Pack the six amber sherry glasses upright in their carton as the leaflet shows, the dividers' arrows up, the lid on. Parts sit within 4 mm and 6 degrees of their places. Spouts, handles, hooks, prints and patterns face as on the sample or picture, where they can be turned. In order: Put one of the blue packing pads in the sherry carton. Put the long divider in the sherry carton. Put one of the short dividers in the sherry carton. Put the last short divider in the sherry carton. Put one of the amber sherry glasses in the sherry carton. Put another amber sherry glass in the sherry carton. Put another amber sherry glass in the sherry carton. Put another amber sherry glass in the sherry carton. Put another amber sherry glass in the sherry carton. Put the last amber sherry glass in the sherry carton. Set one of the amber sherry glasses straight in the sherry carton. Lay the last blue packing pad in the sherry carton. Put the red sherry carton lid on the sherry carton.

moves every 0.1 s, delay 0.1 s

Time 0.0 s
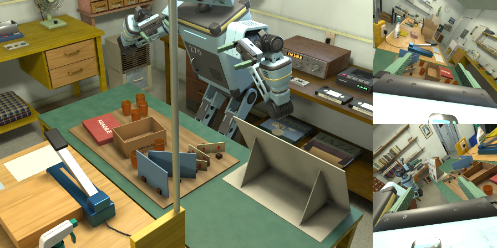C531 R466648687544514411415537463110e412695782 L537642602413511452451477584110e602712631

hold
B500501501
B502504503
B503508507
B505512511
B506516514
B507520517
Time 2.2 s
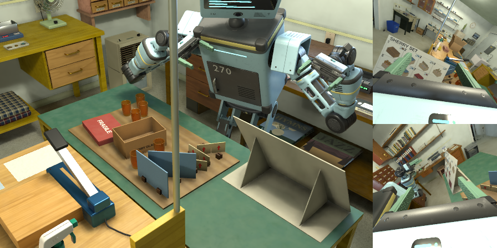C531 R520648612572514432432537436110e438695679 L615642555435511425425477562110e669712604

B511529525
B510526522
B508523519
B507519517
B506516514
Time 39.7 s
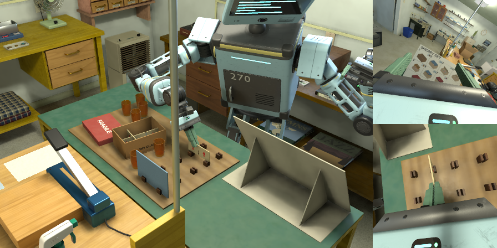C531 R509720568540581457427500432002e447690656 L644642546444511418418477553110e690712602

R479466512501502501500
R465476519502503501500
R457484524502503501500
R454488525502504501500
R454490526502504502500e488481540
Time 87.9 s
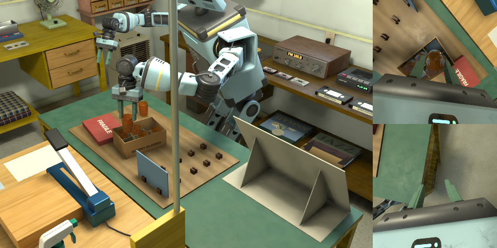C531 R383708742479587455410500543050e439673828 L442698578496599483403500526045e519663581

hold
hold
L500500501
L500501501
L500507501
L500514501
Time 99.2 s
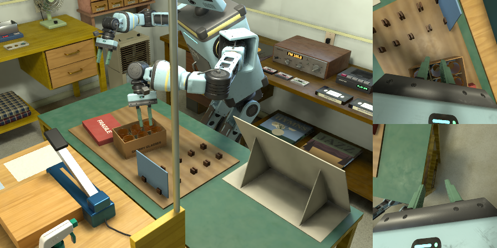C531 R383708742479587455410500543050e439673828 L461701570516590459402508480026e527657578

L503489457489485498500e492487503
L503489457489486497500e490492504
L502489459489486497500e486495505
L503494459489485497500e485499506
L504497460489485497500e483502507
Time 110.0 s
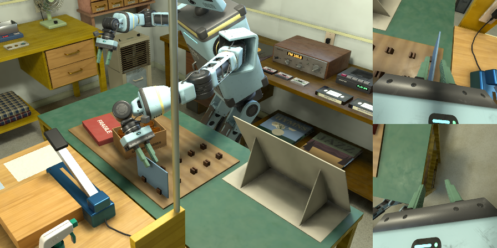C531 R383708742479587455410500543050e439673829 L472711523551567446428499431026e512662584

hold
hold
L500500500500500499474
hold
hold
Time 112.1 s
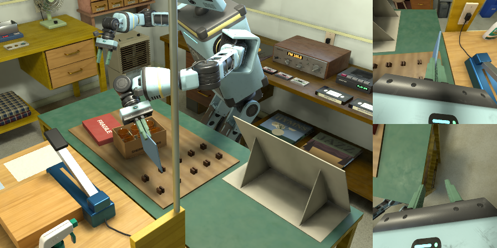C531 R383708742479587455410500543050e439673828 L467690536543558431411512455003e519650582

L491495524499515491500e498485503
L491497525499515491500e500490502
L491497525499515491500e499492502
L492497525499515491500
L492497525499516491500
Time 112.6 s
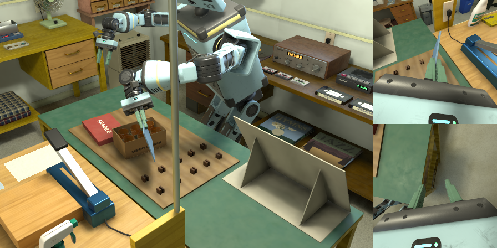C531 R383708742479587455410500543050e439673829 L462688551528549418406529485003e519643583

L491496525499516491500
L491497525499515491500
L491497525499515492500
L491497525499515492500
L491497526499516491500
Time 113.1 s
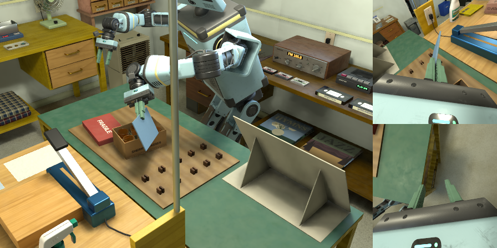C531 R383708742479587455410500543050e439673828 L457686565510544411411544512003e518641584

L491498526499516491500
L490498526499515491500
L490498526499515491500e493491506
L491500525499516491500e494491506
L492503524499516492500e494493506
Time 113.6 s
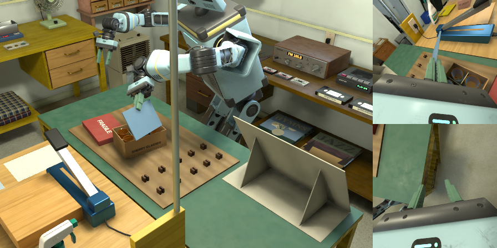C531 R383708742479587455410500543050e439673829 L451685579491542410427559535003e514636587

L492508523499515492500
L492511521499515491500
L493516519499516491500
L494519518499516492500
L495517515499513493500
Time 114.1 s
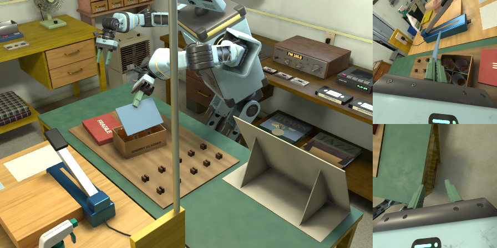C531 R383708742479587455410500543050e439673829 L447691591471543415452570552003e511637588

L496513511499509494500
L497507506500505497500
hold
hold
hold
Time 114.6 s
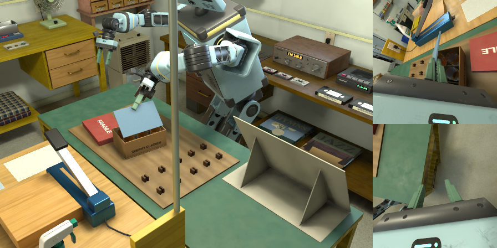C531 R383708742479587455410500543050e439673829 L445696595464545418463574557003e510637589

hold
L501505497
L502511494499500499500
L503512493
L503509494
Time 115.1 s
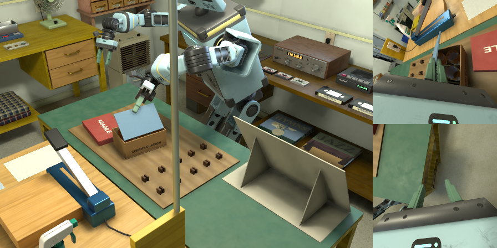C531 R383708742479587455410500543050e439673829 L446699593465544418464574556003e511639588

L502505497
hold
hold
L500500500500500500513
hold
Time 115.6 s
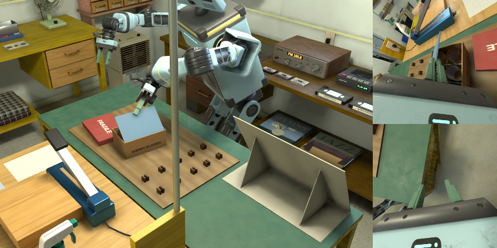C531 R383708742479587455410500543050e439673829 L446701592464545418464574556013e511640587

hold
hold
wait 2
L497502507
L493505513
L492511514e482504511
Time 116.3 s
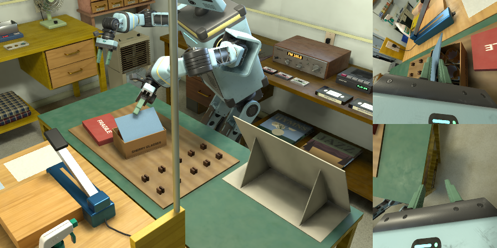C531 R383708742479587455410500543050e439673828 L445702595464544418463574556016e508641589

L494515511
L496518507
L497520506501500500500
L495512508
L494506510
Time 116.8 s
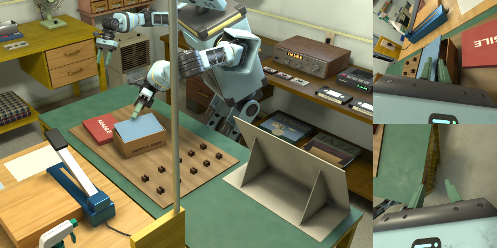C531 R383708742479587455410500543050e439672828 L442710599464545418463574556016e501646593

L493500512
L491495512
L488486512502500501500
L483480512505500503540
L474490509510499505540
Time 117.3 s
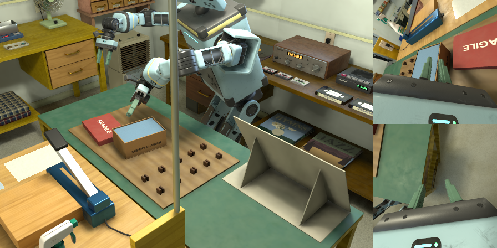C531 R383708742479587455410500543050e439672828 L437706605464546419462572558017e497645596

L466504506514499507540e495503503
L462511505516499508531
L462511505517499508500
L462509505517499508500
L462511505517499509500
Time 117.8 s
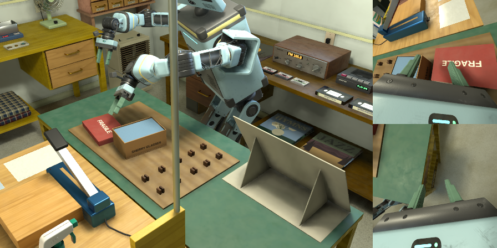C531 R383708742478587455410500543050e439673829 L418709608458561433452548573070e495648598

L462512505517498509500
L463513504517498508500
L464515503517499508500e495513505
L467517502517499509500
L472516501514499508500
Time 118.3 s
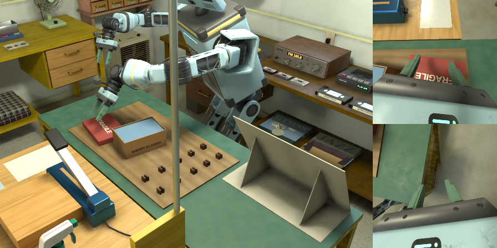C531 R383708742479587455410500543050e439673829 L396717610448573455444511582070e490657601

L480514499510499505500
L489507499506500503500
hold
L500500500
hold
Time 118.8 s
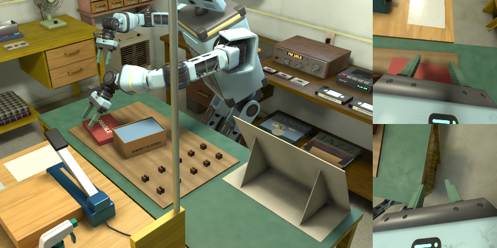C531 R383708742479587455410500543050e439673828 L390720609445574462443500582070e489661602

hold
hold
L495511497
L490521493
L488526492
L489523493
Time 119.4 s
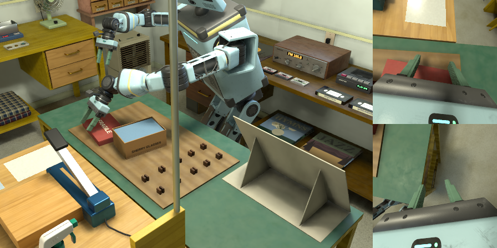C531 R383708742479587455410500543050e439673829 L387726607445574462443500582070e488665604

L497517499500501500500
L505509506500502500500
L512503511500503500500
L516502515500503500500
L520502518500504500500e508495489
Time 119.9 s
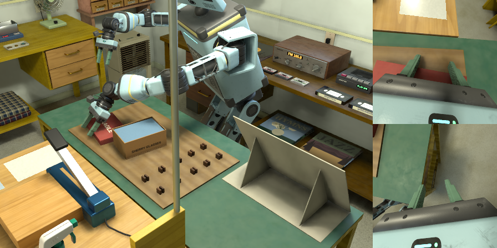C531 R383708742479587455410500543050e439673828 L389732610443574463446500584070e488669605

L523502522500505500500
L526502523500506500500
L526502523500506499500
L527502523500506499500
L527502522500506499500e509497491
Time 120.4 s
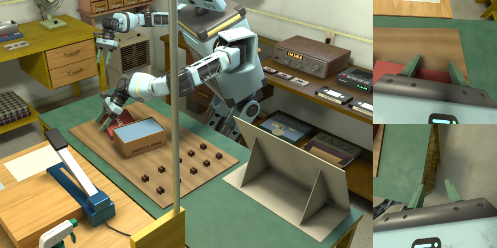C531 R383708742479587455410500543050e439673829 L402732623439573470456500590070e494667598

L528502521500506499500e509497491
L528502521500506500500e509499492
L527502518500505500500
L523502516500505499500
L514502509
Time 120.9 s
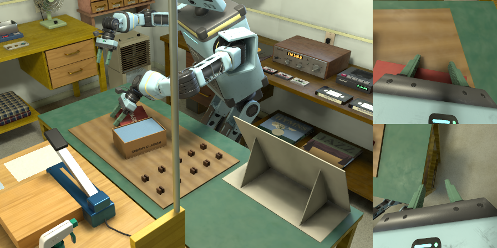C531 R383708742479587455410500543050e439673829 L415732633436573475464500593070e498666594

hold
hold
L501502501
L501500501
L502493501
L504482501
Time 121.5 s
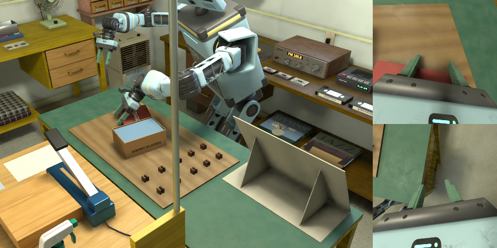C531 R383708742479587455410500543050e439673829 L417732635437574476466501594070e499666593

L505472501e504481495
L505467501e504478496
L503463501e505478496
L501462501e504478497
L500469500
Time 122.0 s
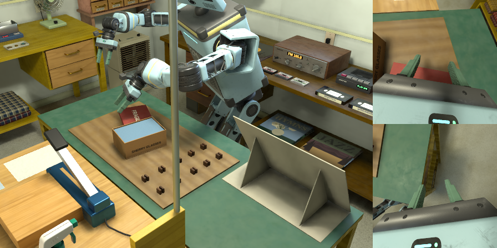C531 R383708742479587455410500543050e439673829 L419715635436574477466500594070e501657591

L500478500
L500488500
L500497500
hold
hold
B500500504
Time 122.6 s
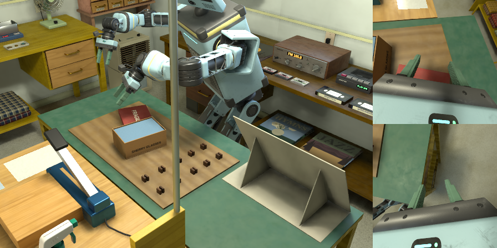C531 R383708742479587455410500543050e439673829 L419707635437574476466501594070e502652591

B501498514
B501496528
B502493542
B503491554
B503490563
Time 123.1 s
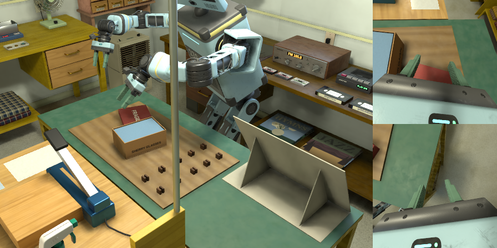C531 R380708725484587453405500532050e425673818 L429707624440574469454501589070e517652589

B503489569
B504489572
B504489571
B503489567
B503490559
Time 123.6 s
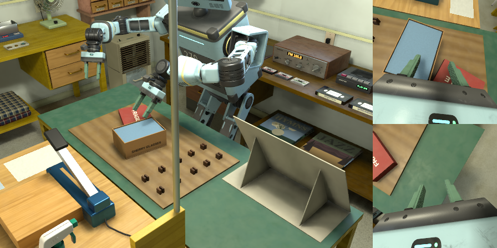C531 R380708687497587450400500506050e399673789 L454707602450574454433500574070e548652593

B503492549
B502495537
L500500499501500500500 B501497523
hold
hold
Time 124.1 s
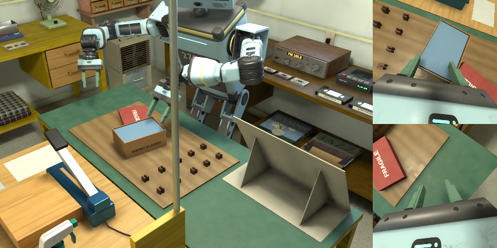C531 R383708670503587451400500494050e390673773 L467707595456574449424500565070e561652597

L500500501
hold
hold
R505501494499498499460 L499501508502497502460
R511503486499496497460 L498503518504494505460
R517505479498494496460 L498505526505491507460
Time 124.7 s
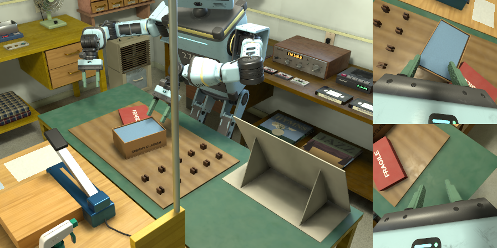C531 R385709669505586450400501492036e390675771 L467707598456574449422497563056e560653597

R522505473497492495472 L498506531507489508460
R525506471497491494500 L497506534508488509466
R526506470497490493500 L497506535508488509500e480511504
R525506470496490493500 L497506535507488510500e478511505
R525506470496491494500 L497506534507488510500
